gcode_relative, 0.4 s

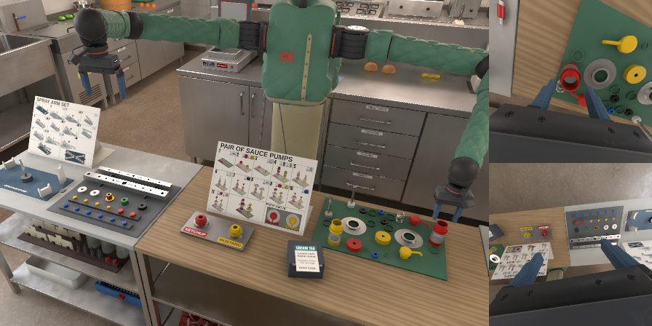R 863 -514 585, 0 0 -100, 0 -100 0, 110. L 654 638 135, 0 0 -100, 0 -100 0, 56. Base. Camera 1820 172 1044, -81 -20 -55, -24 97 0

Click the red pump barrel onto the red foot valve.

T1 G91 G1 X0.5 Y-0.3 Z-0.5
T2 G91 G1 X-0.3 Y1.1 Z-1.1
